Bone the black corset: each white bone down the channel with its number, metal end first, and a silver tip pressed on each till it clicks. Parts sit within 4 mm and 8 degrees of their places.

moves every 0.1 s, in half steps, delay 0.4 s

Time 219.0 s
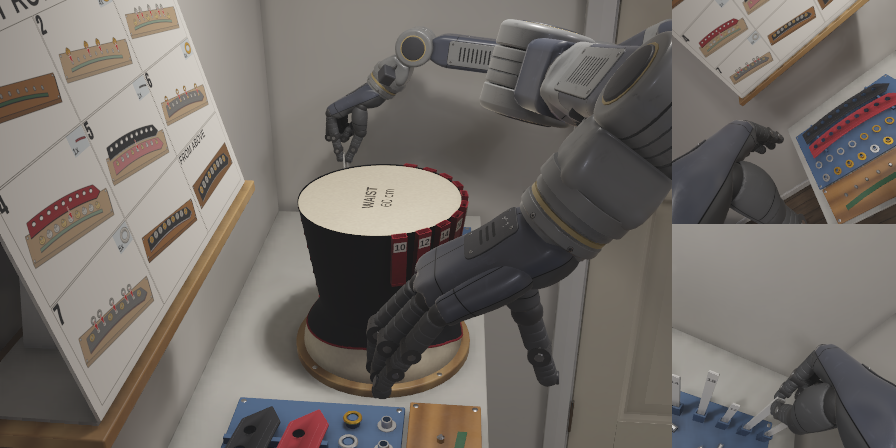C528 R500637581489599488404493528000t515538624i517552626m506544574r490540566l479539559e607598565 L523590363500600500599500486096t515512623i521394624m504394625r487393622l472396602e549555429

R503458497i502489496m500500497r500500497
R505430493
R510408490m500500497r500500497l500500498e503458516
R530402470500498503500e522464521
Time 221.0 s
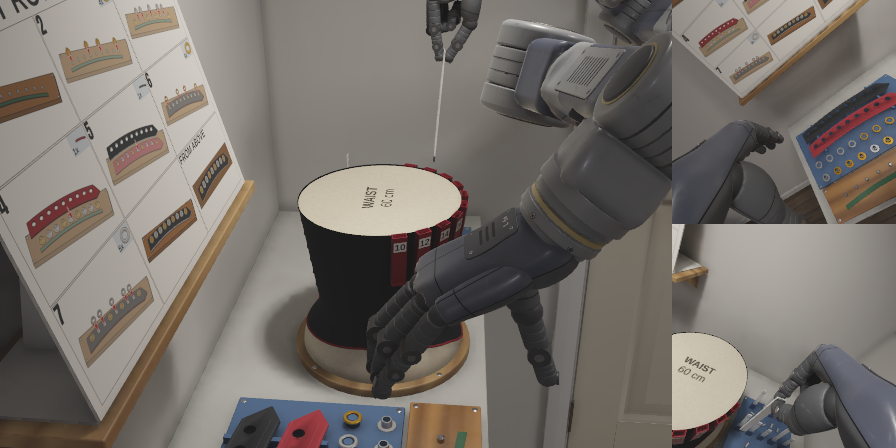C528 R540576530482597488403484520000t515539624i517552626m506545563r490542556l478542551e624576575 L523590363500600500599500486096t515512623i521394624m504394625r487393622l472396602e549555429

R526512412498494504500e431480476
R514530447e456506487
R502536483e492516499
R499524498e505512503
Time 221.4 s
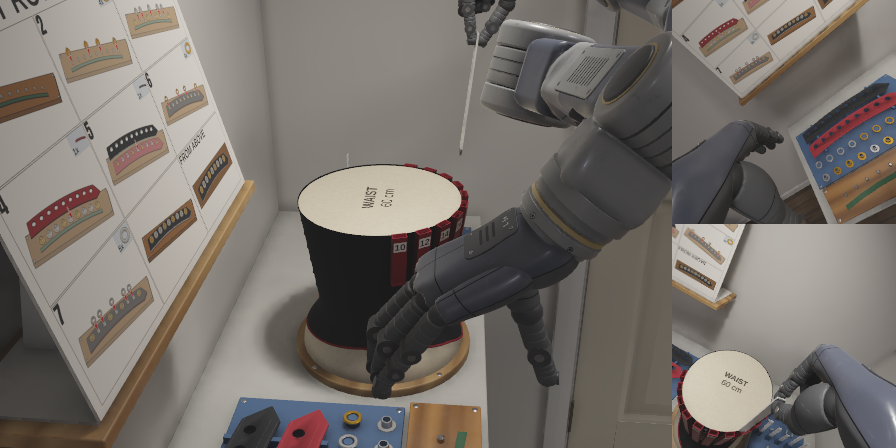C528 R547566510479597487403481517000t515539624i517552626m506545563r490542556l478542551e615560573 L523590363500600500599500486096t515512623i521394624m504394625r487393622l472396602e549555429

hold
hold
hold
R500508500501502504500
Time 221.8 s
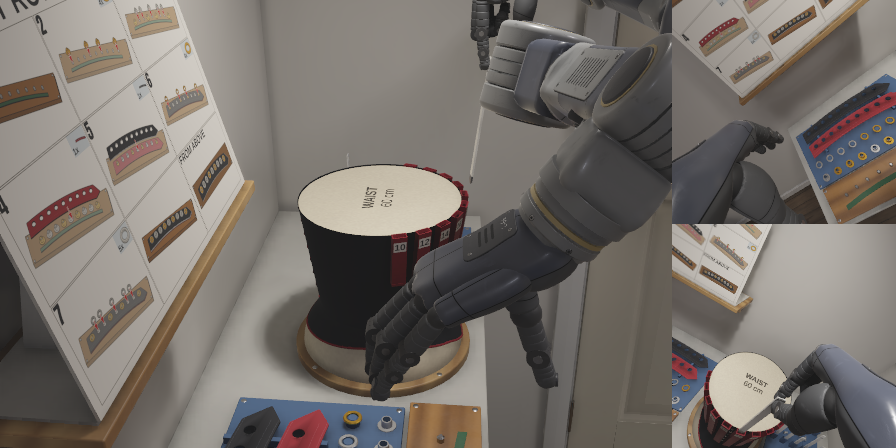C528 R550571498478597486403480515000t515539624i517552626m506545563r490542556l478542551e606558571 L523590363500600500599500486096t515512623i521394624m504394625r487393622l472396602e549555429

R497518503502502506500
R497528503
R497540500
R494558499
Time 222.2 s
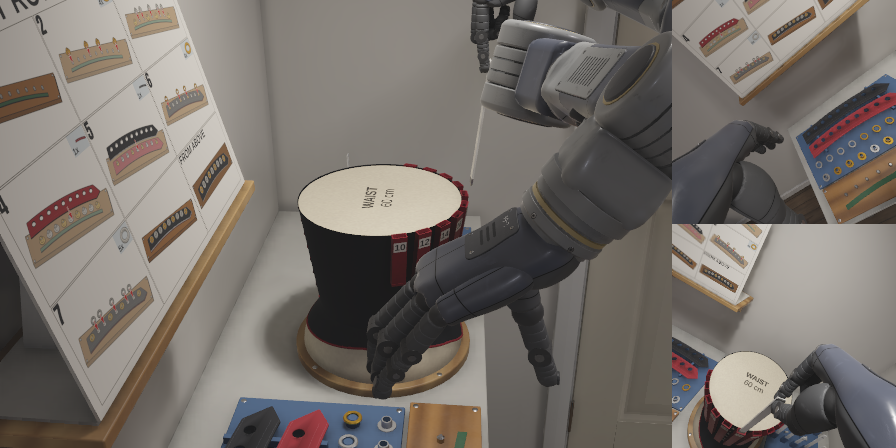C528 R550572498477596486403479515000t515539624i517552626m506545563r490542556l478542551e607558571 L523590363500600500599500486096t515512623i521394624m504394625r487393622l472396602e549555429

R492574499e512546505 Le500500500
R489590499e517558504
R489602499e520564502
R490600498e520564499
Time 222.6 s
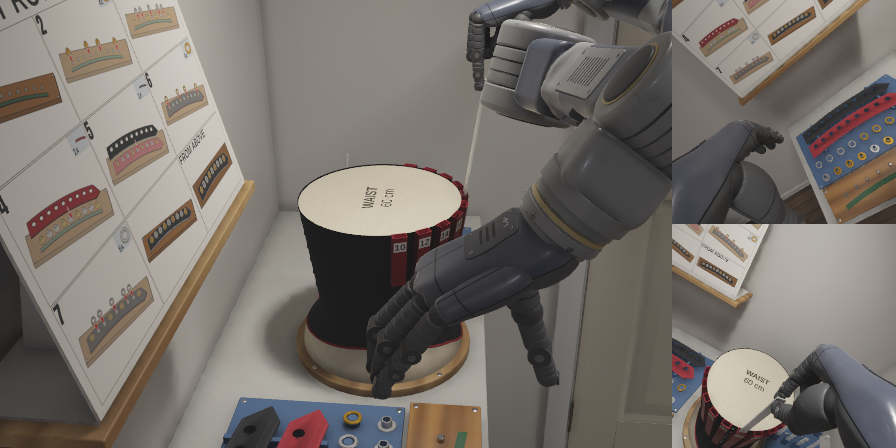C528 R548580499475596487404477516000t515539624i517552626m506545563r490542556l478542551e608563572 L523590363500600500599500486096t515512623i521394624m504394625r487393622l472396602e549555429

R492588499e519556495
R494568499e516546494
R496548498t502508497i501492497r500501500e512534495
R499524498t500503499i500497499r500501500e505516496
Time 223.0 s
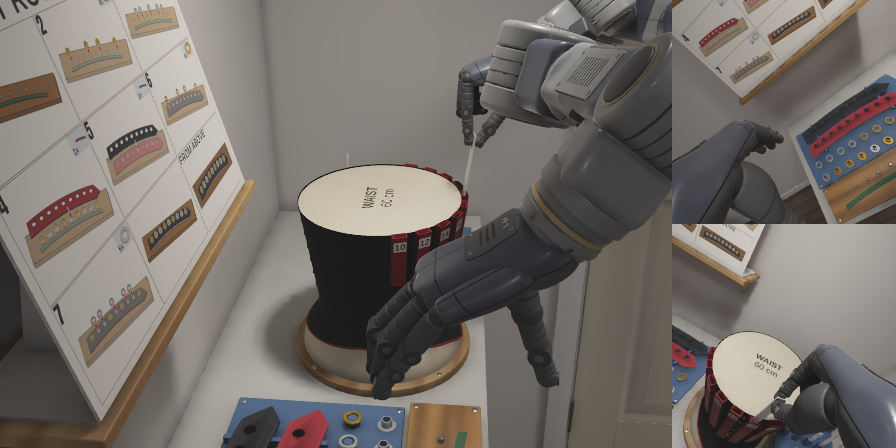C528 R545601499476596487404478516000t515539624i517552626m506545563r490542556l478542551e611575573 L523590363500600500599500486096t515512623i521394624m504394625r487393622l472396602e549555429

Rt500499500i500501500r500499500e502506499
Rt500498500i500502500r500499500
R502500499t500497500i500503500
Rt500496500i499504500
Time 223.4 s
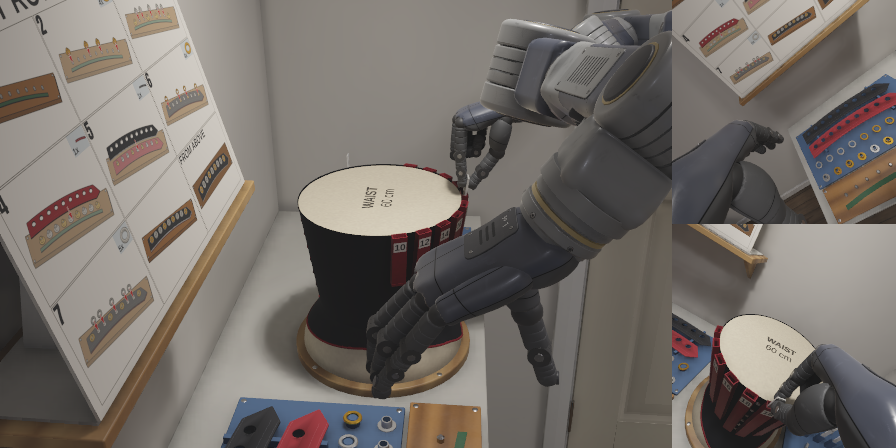C528 R544614498475596487404477516000t515539624i517552626m506545563r490543556l478542550e615585572 L523590363500600500599500486096t515512623i521394624m504394625r487393622l472396602e549555429

Rt500494500i499508500m500499505r500499502l500498503
Rt500497500m500499504r500499506l500499503
Rt500498500m500499507l501498506
Rm500500504l500499503
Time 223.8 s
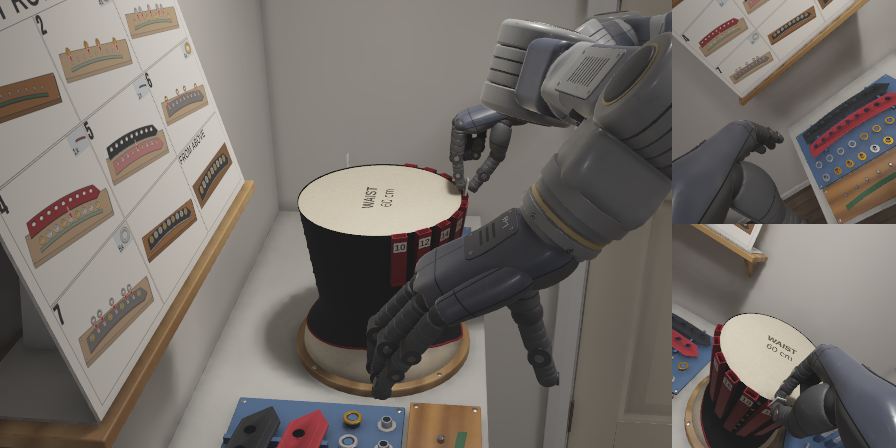C528 R544614498475596487404477516000t515536624i517554626m506545563r490542556l478542550e615586571 L523590363500600500599500486096t515512623i521394624m504394625r487393622l472396602e549555429

Rm500501504r500500502
Rm500500502r500500502l500500502
Rm500500502
Rm500500502r500500502
